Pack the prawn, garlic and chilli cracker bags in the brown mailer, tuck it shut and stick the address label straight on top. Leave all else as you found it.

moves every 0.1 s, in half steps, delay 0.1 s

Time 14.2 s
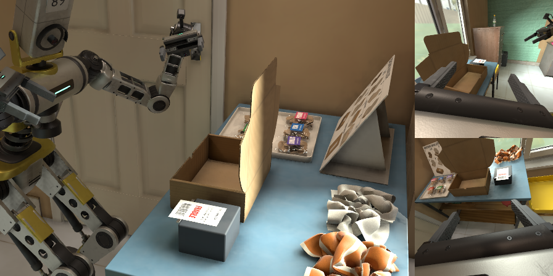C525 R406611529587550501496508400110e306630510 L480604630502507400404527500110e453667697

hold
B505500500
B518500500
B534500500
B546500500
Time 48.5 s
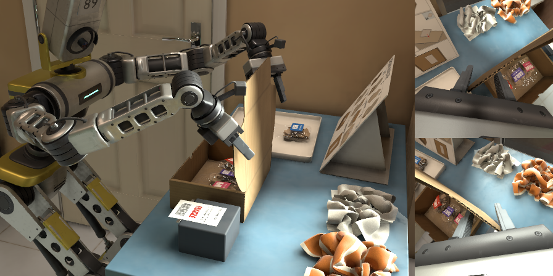C525 R520627509558577528544500410031e423617496 L547627587528577442410500456032e494622669

R477500512500502500482 L475500505500498500491
R484500510500506500500 L483500501500494500492
R491500503502514501500 L493500502500488500495
R495498503503518499500 L497500501501482498495
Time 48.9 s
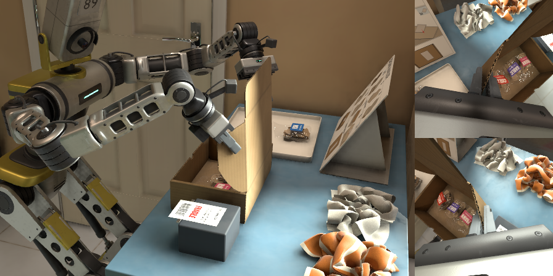C525 R516627512558577526542498409003e420617493 L542627587529576442411499455005e494622671

R495498503503522497500 L497502503501478498500
R492500504504528495500 L493502502499470496500
R489500507503534490500 L489504503497464495500
R489502509502538488500 L487504502496462492490
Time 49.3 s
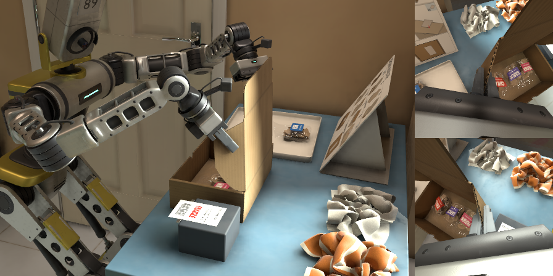C525 R515627514563576515527497404002e416618491 L540627586541575448420502440004e493622673

R488502511502538488500 L485504500496460494500
R488502511500538485500 L485504500494460494500
R488504511501536484500e483496493 L484504499492462493500
R488506513502536482500 L483506501492464491500
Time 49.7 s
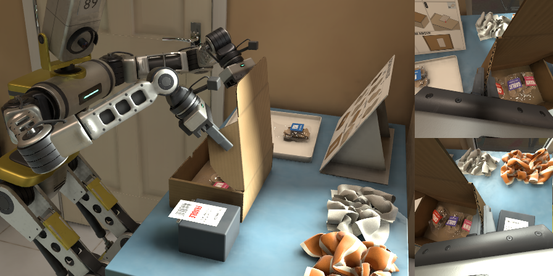C525 R512628517571571497500496400002e413617489 L536628586559569458439504421003e494622672

R488506513500534481500 L481508500490464491500
R485510514500534481500 L479512500490466491500
R478516516502532482500 L472516502490468491500
R464534520503526484500 L458532507492474498500
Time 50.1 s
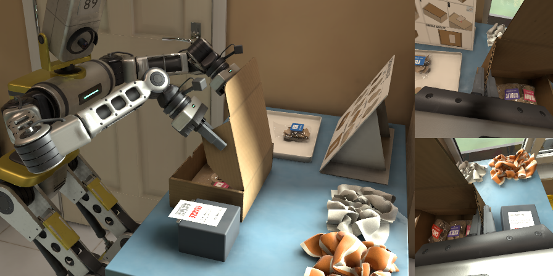C525 R509629520576562479475498403002e413618489 L532630585574560469460501408003e494623669

R451556522506518494500 L446552512495480503500
R445586522 L445580516500492506500
R448602519505498510500 L450594518505502510500
R467582511 L471572512
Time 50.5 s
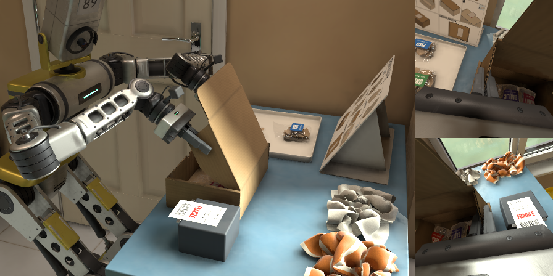C525 R499638524579554471465501406003e408624486 L521640588579554473470497405003e494630671

Re494504498 L491536503
L503518499506500508500
L503512499506500508500
hold
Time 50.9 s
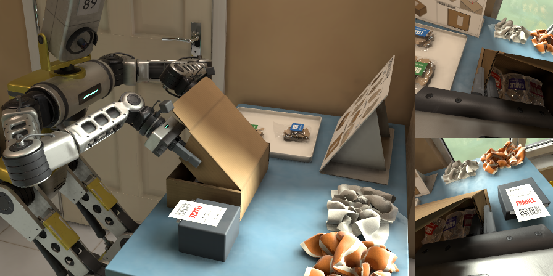C525 R496644525579555472466501406003e407624486 L518645590578556473468498405003e494631672

hold
R499516497505500510540
R492510499505500510540
R465480510503498505532
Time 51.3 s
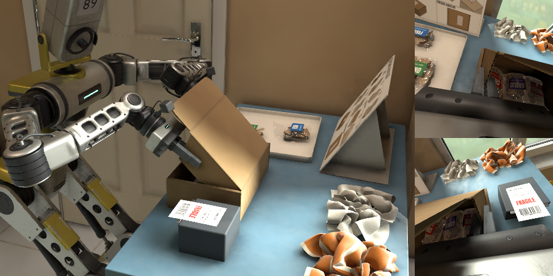C525 R495645525577558473466501406029e406624486 L518645590578557473468498405003e494631672

R436452517
R426458489
R434476451503500503500 L503510499
R450488432515500507500
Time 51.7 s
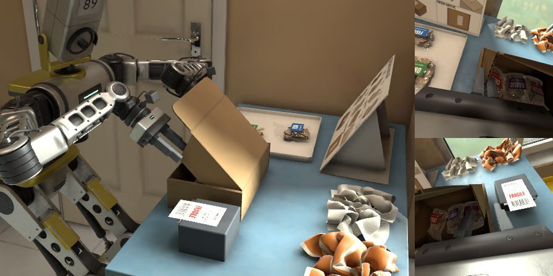C525 R483638524577558473467501406046e394622483 L518645589578557473468498405003e494631672

R468494437528498511500
R483494461544496514500
R494490486553496517500
R502486501557496518500
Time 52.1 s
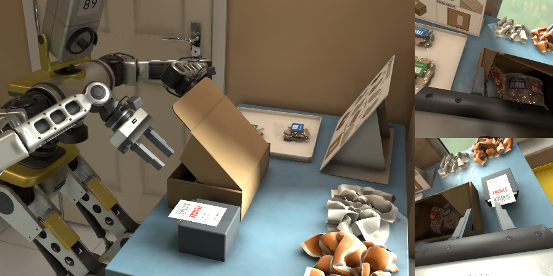C525 R476636513572569490467521408046e380623481 L518645589578557473469498405003e494631672

R504486506559496519500e502494501
R503486509559496519500
R503482511557496518500
R505482512557494518500
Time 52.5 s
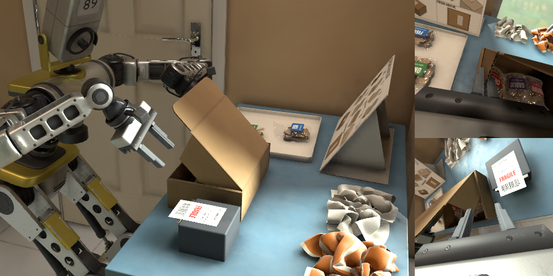C525 R477632515561575524464553423046e382622481 L518645589578557473469498405003e494631672

R506482513559494519506
R506480514559496519500
R507478517559496519500
R507476517557496518500
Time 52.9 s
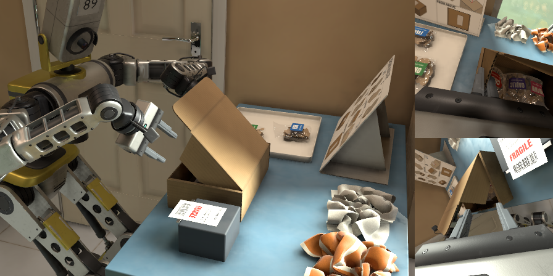C525 R478628517550565557457576450052e387624481 L518645589578557473469498405003e494631672

R507476517557496518500
R509474518557496518500
R510474516559496519500
R510472516559496519500
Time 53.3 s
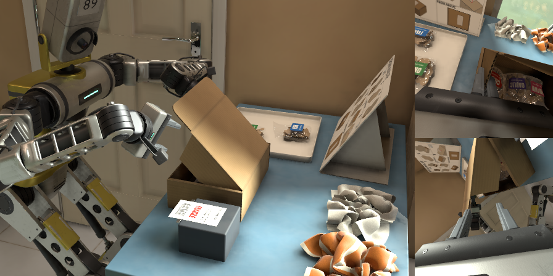C525 R479622521540542582447583483052e392628482 L518645589578557473469498405003e494631672

R510472516557496518500
R512470516557494518500
R511472512555496518500
R506484506535498509500
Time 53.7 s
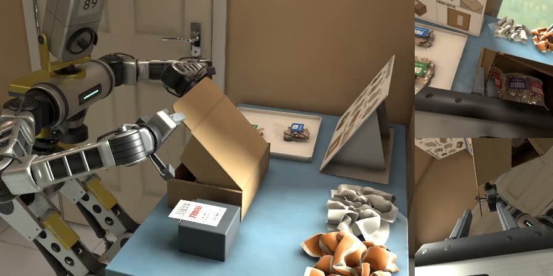C525 R481616524533509594435575516052e395633483 L518645589578557473469498405003e494631672

hold
R502500501502500501500
hold
hold
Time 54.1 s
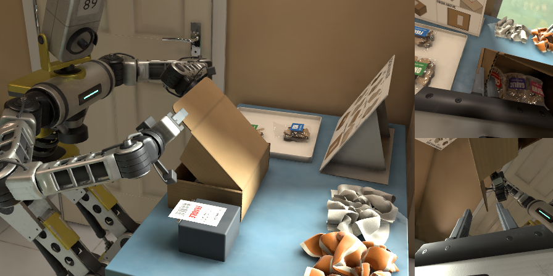C525 R482614525532500595433571523052e395634483 L518645589578557473469498405003e494631672

hold
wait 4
R504502527
R509502551500500500472
R510502554
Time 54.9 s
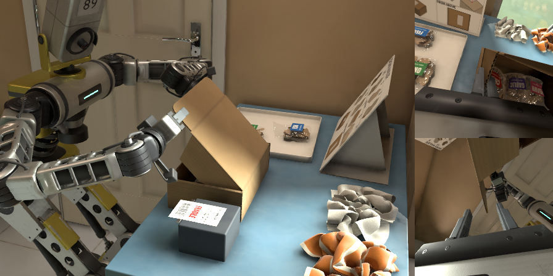C525 R482615530532500595433571523037e395634483 L518645589578557473469498405003e494631672

R511500539500500500463e504496501 L503510499503500505540
R508500521 L502510501503500505540
R505500510 L495500503503500505535
R502502501498500499500 L469476511
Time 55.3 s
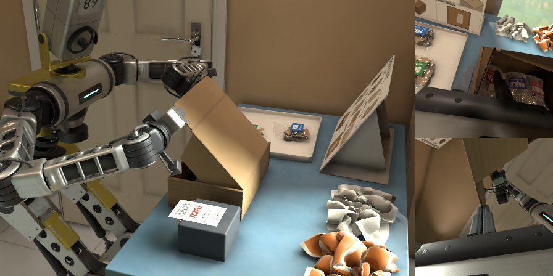C525 R484614535533500595433571523002e396634483 L518646590577559474469499405046e494631672

R498504499499500497500e503500499 L445456522e501454504
R496506499496500492500 L449456542e495448530
R496508501494500486500 L467464563e486456558
R493512502490500474500 L494478584504504499500e471472596
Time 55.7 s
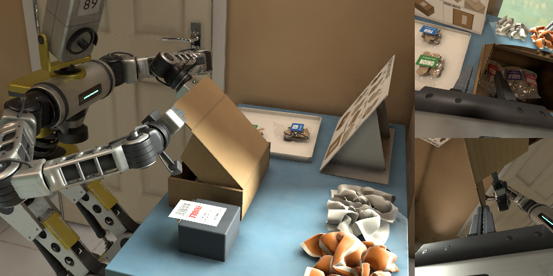C525 R483615536532500595438575521002e396634483 L508638598577559474469499405047e492622678

R491518503485500462500 L512484592509510497500e457486614
R488526505481500448500 L513476569519520493500
R486534504478500436500 L505462535526528490500
R486536504476502431500 L498456512531534489500
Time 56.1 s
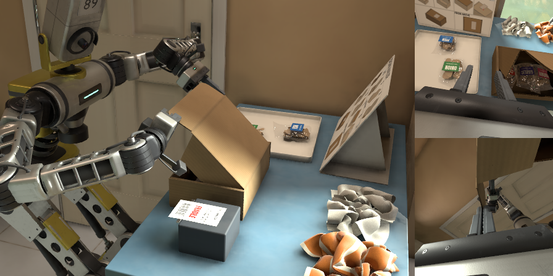C525 R481620537532499595468594511002e393638483 L510632613576559471456512411047e485619696

R491536503474502431500 L496454507533534489500
R496538501474500431500 L494454504533534488500
R498538499474500431500 L493456502531536487500
R503538499474500431500 L492458498531536489500
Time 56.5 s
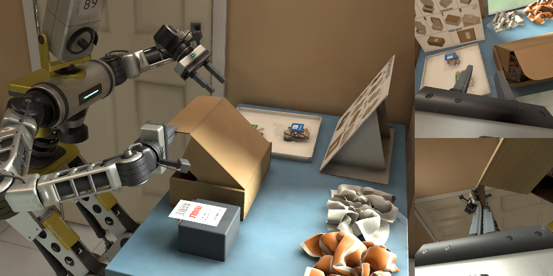C525 R479628537533500595517598494002e391643483 L509622614573560466438536431047e482614699

R507536498474500429500 L490460491531534487510
R511534497476500431500 L486466477531534487500
R514532496476500431500 L483476461533534488500
R519530493474500431500 L476488436531534489500
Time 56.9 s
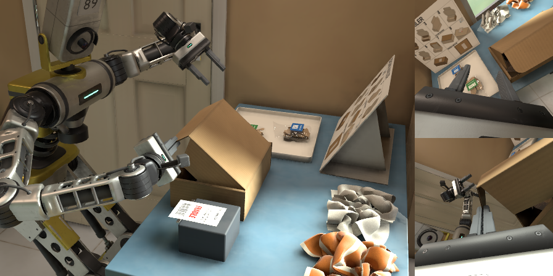C525 R481635536533500595562575479002e392650485 L506615609569562462428556459057e484609694

R520526492476500436500e518520510 L470498411531534489500e526462418
R512516495484500457500 L466506395531534489500e523460400
R504506499494500486500 L464508390529534488500e516464392
R491498503507500519500 L463510387529532488500e508468389
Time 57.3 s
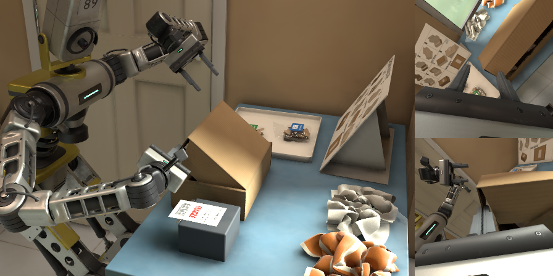C525 R484639535532500595582550472002e395653487 L499616588564566460426567492057e489601674

R479490508517500545500 L462510389527532488500
R474486509521500559500 L462508389527532488500
R476482509520500561500 L464510390529532488500
R479482508521500559500 L464514390526530490500
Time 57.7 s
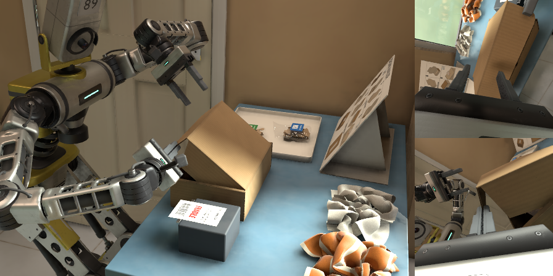C525 R479636537533500594555581481002e390649485 L491618564561569461434571524057e487596650

R481482507518500554530 L465520394521526492500
R489488503512498535500 L468530404512516495500
R494496498505498516536 L472536417503508497500
R495500488 L484526453
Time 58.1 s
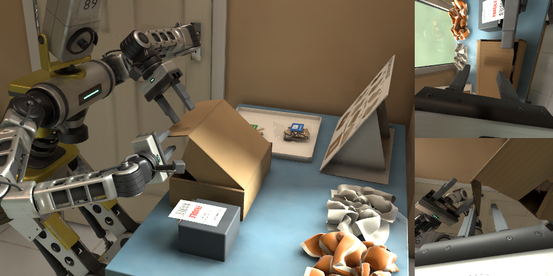C525 R477634537533500595531595489040e388646484 L485624543559571461441570540056e481595630

R491500474498500499540 L495510484
R492500441490502499540
R496500413477506499530
R516500417461508498500
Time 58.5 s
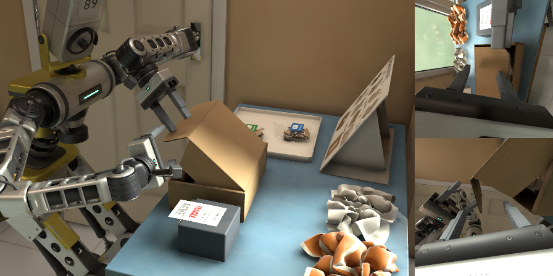C525 R475634526535508593531593481080e386643483 L484625541558571460442571540056e480596628

R539502437449510496500
R553504448442512496500
R556506449440514496500
R563512453442514496500
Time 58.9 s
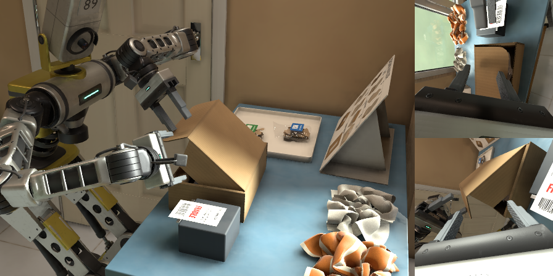C525 R485634513543542580530577444100e395636483 L484625541558571460441571540056e480596629

R573518456442514496500e556460509
R584528460440514498500
R596534463440514496500
R607542469440514496500
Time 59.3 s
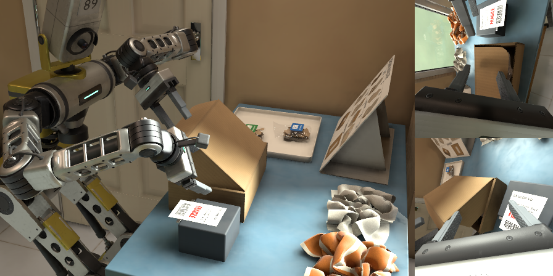C525 R502640505551569552525546415100e408629486 L484625541558571460441571540056e480596629

R612548471440514496500
R614548471440514496500
R607544475445512495500
R568528486465508497500
